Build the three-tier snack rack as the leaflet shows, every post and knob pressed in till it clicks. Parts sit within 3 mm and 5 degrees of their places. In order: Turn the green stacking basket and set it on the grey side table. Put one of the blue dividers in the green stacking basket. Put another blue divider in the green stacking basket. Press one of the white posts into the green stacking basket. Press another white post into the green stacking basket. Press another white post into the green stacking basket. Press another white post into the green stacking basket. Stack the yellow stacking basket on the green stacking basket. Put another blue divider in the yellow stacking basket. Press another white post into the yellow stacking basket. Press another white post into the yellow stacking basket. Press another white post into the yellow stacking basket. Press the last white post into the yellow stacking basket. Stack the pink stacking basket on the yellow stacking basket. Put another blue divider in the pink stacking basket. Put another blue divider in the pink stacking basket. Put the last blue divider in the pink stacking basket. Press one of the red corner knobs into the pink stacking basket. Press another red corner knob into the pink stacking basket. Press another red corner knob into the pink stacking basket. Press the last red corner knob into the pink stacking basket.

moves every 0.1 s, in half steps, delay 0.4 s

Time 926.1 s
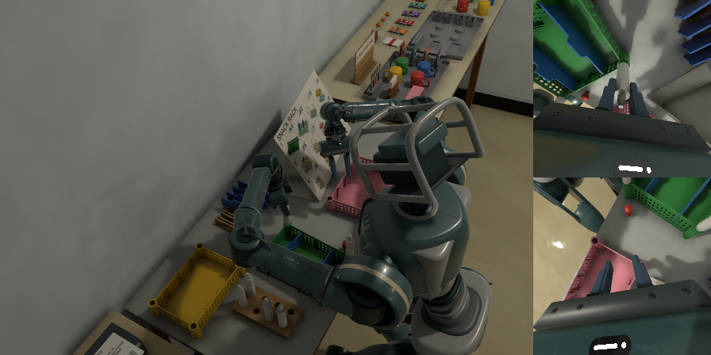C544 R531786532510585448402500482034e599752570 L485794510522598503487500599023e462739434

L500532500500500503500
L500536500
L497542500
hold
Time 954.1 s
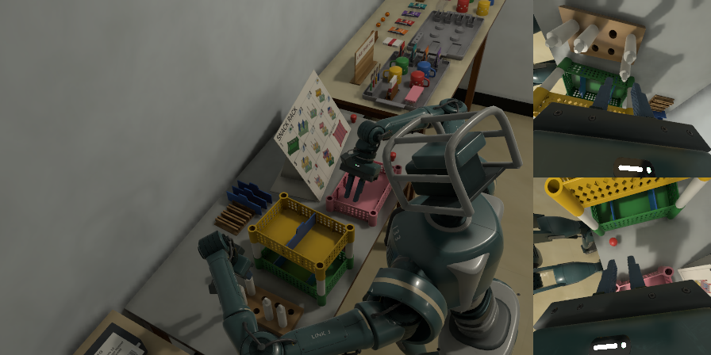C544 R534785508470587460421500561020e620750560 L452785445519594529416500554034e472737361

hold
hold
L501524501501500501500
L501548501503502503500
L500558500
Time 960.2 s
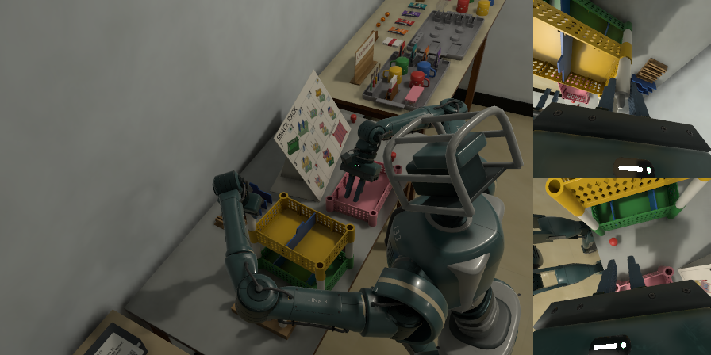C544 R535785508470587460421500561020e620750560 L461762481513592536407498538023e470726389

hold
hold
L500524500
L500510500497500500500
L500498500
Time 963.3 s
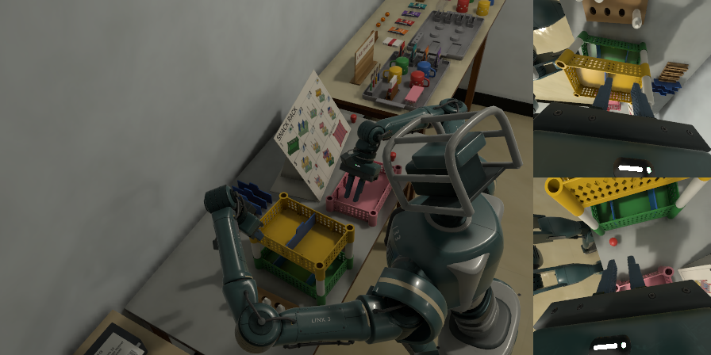C544 R534785508470587460421500561020e620750560 L465755454526592528428499569034e471726372

L508584456499536499500e509528473
L504586474500534500500e502530489
L502572489500528500500e497522503
L501554496499522501500
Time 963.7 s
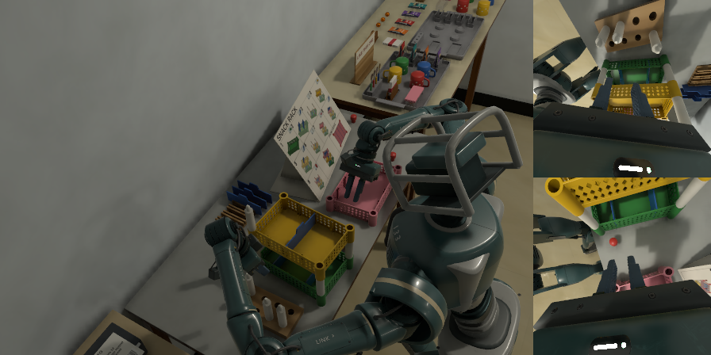C544 R535785508470587460421500561020e620750560 L469768436533593519451499587034e474734357

L500528500499512501500
L500508500
hold
hold
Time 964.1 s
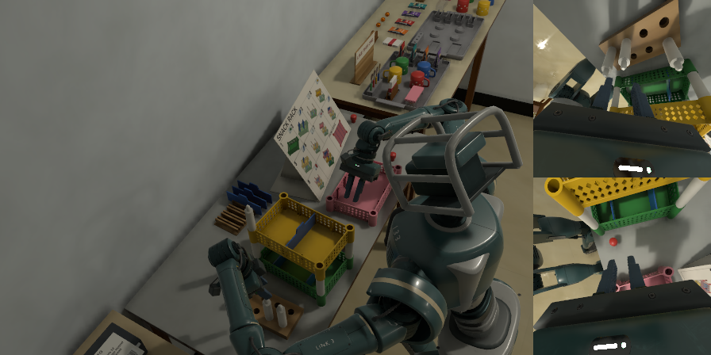C544 R535785508470587460421500561020e620750560 L469785431536593510473500596034e475740354

hold
L500524497
L500548497501498499500
L500558497
L500556497
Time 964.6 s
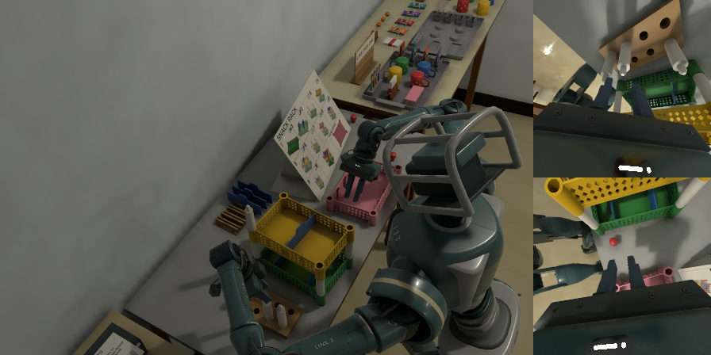C544 R534785508470587460421500561020e619750560 L469787431536593509476500597034e474741355

L501548499
L500536500
L500518500
L500506500
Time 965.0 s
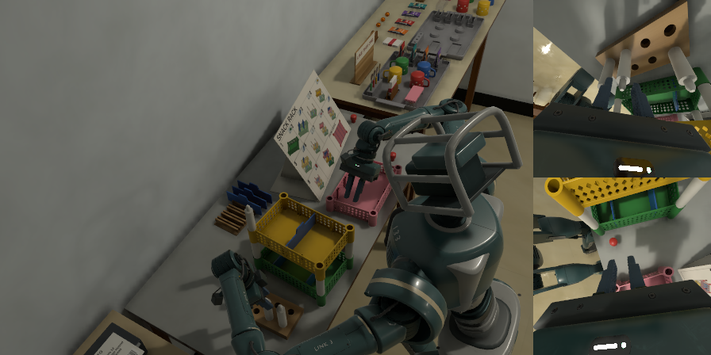C544 R534785508470587460421500561020e619750560 L469797430537593510476500597034e475744354

hold
hold
L500500500500500500466
hold
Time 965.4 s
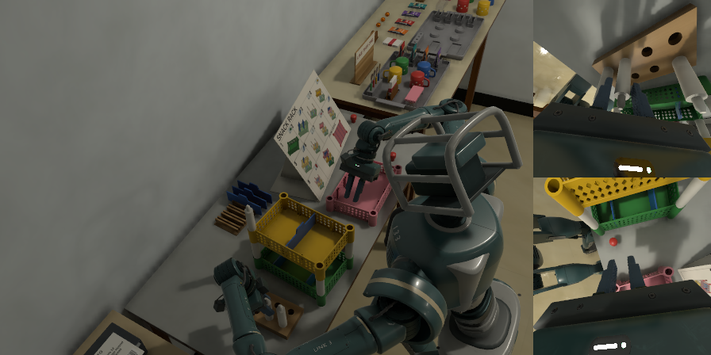C544 R535785508470587460421500561020e619750560 L469803430537593510476500597034e475747354

hold
hold
L500494500
L500470500
L501442501
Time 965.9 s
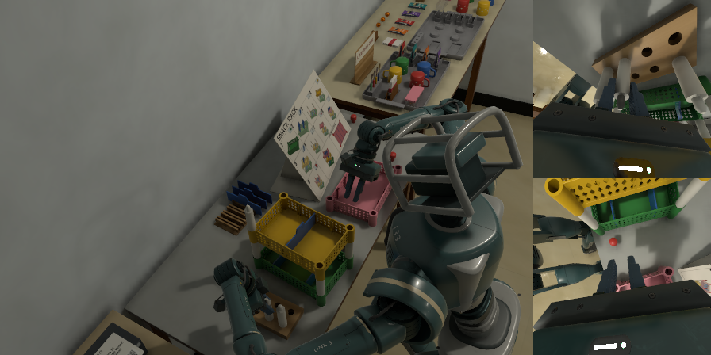C544 R535785508470587460421500561020e619750560 L469803430537593510476500597023e475747354

L503416503500496500500
L504402504500494500500e501464499
L517398508500494500500e500460503
L535402513499492499500e499466507
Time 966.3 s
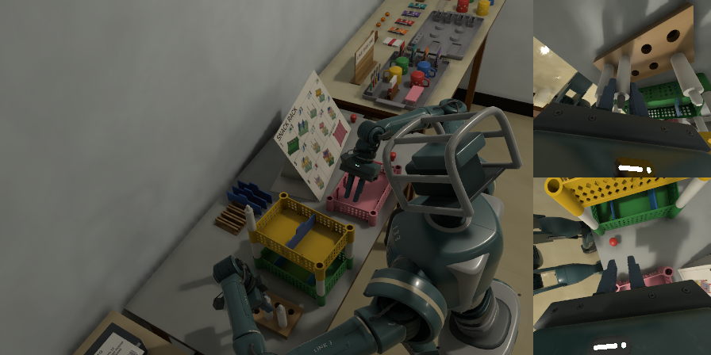C544 R534785508470587460421500561020e619750560 L469799430537593510476499597023e475746354

L552412520499492499500e499464510
L565424524500494500500e498468514
L578434528500494500500e497472519
L584444530500492500500e495472523
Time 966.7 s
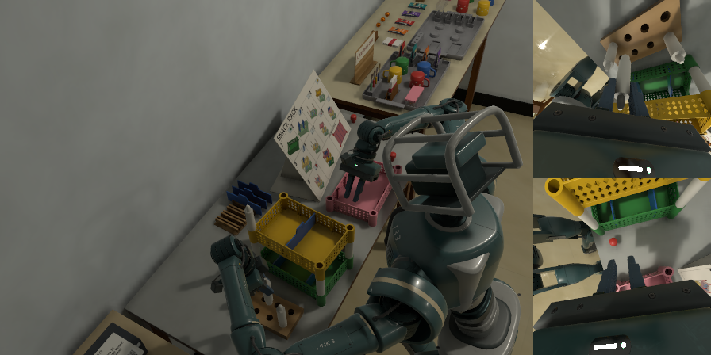C544 R534785508470587460421500561020e620750560 L472778431536593511471499596023e475739354

L578450530500492500500e496470526
L571454526500494500500e496470529
L558464520501496499500e500470524
L540474515500496497500e501476517
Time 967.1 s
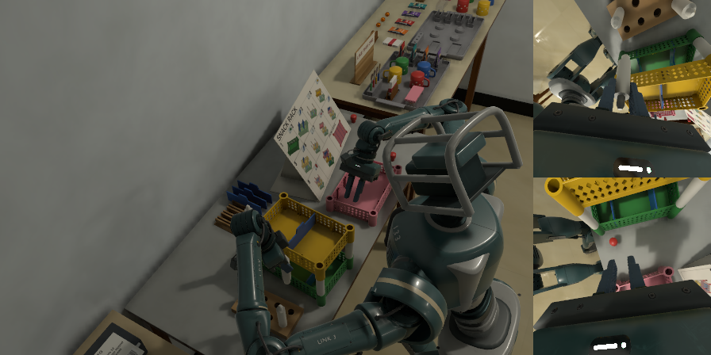C544 R535785508470587460421500561020e620750560 L488762437535593513466500594023e474732357

L520486508e499490510
L506496503500500500500
hold
hold
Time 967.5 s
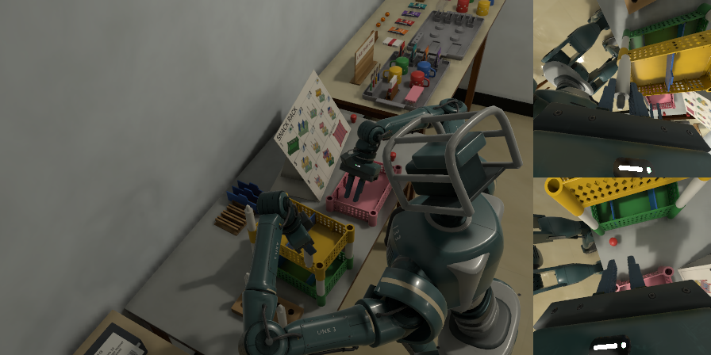C544 R535785508470587460421500561020e620750560 L502753442534593514462500593023e474725362

L500500500
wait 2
L510504504
L522510506501500499500
L522516506
L513520504
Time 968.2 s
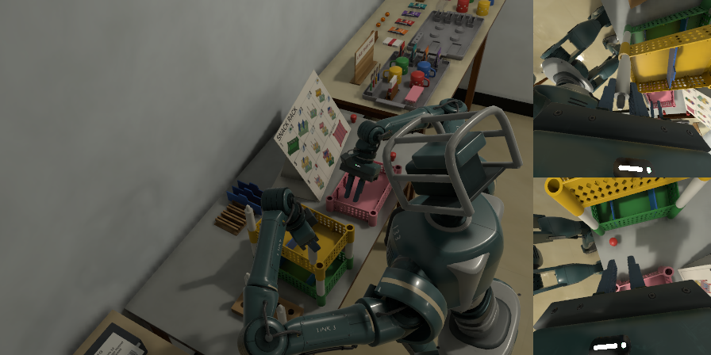C544 R535785508470587460421500561020e620750560 L504752442534593514462500592023e474724364

L506522503
L503522500
L500520500
L500518500
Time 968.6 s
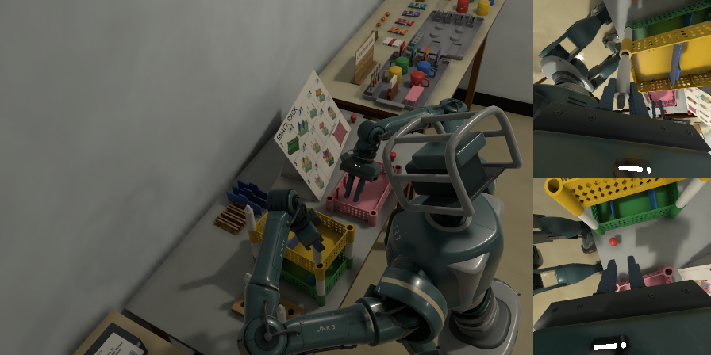C544 R535785508470587460421500561020e620750560 L507754443535593515462500592023e473724364

L500512500
hold
hold
hold
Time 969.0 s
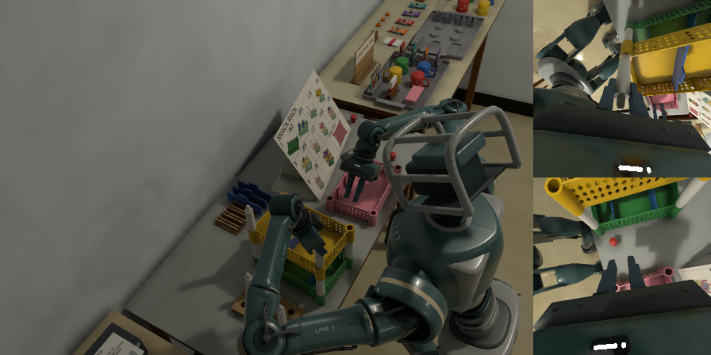C544 R535785508470587460421500561020e620750560 L508758443535592515462500592023e473727364

L500508500
L500516500
L500518500
L500516500
L500522500500500503500
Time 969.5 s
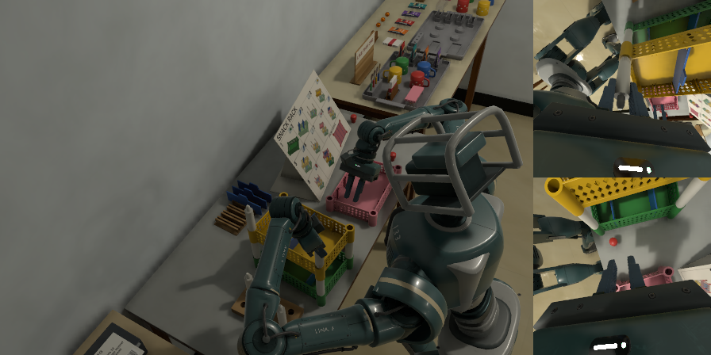C544 R535785508470587460421500561020e620750560 L508760443535592515462500592023e473727364

L500528500
L500532500497502503500
L500538500
hold
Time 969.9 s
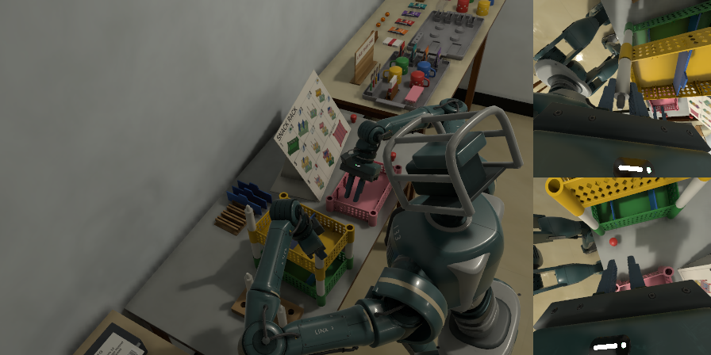C544 R535785508470587460421500561020e620750560 L508762443535592515462499592023e473728364

hold
hold
L500522500
L500508500499500501500
L500498500500500500500
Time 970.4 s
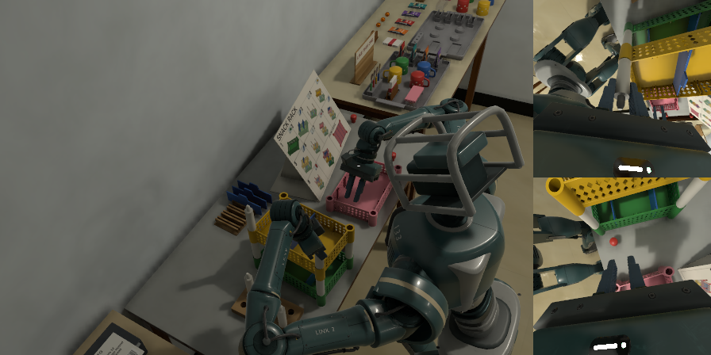C544 R535785508470587460421500561020e620750559 L508762443535592516462499592023e473729363

L501490501
L501488501
L500492500500500500500
hold
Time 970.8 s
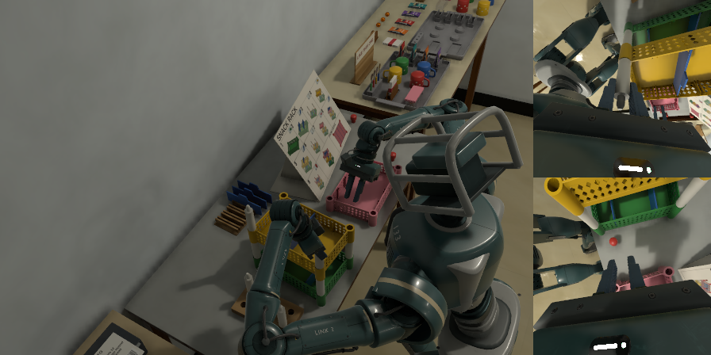C544 R535785508470587460421500561020e620750560 L508762443535592515462499593023e473729363

hold
hold
L500506500e503498494
L500510500501500501511e503498494
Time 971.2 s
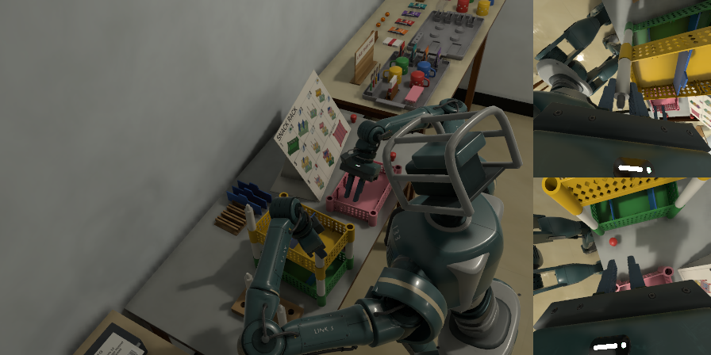C544 R534785508470587460421500561020e620750560 L508761443535592514462500593023e473728364

L500508500
hold
hold
L500498500
L500482500
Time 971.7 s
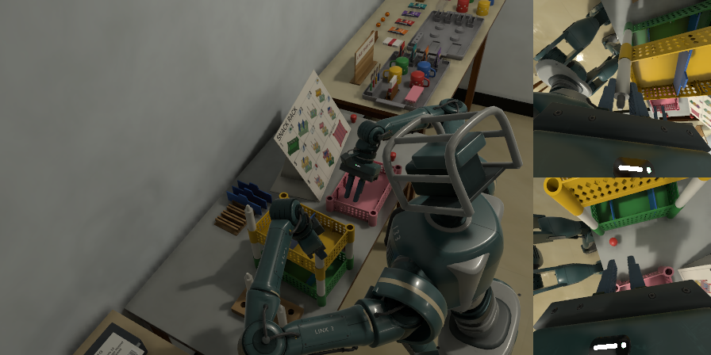C544 R535785508470587460421500561020e620750560 L508762443535592515462499593025e473728364

L500462500
L500446500
L494440497
L464454478500502500500
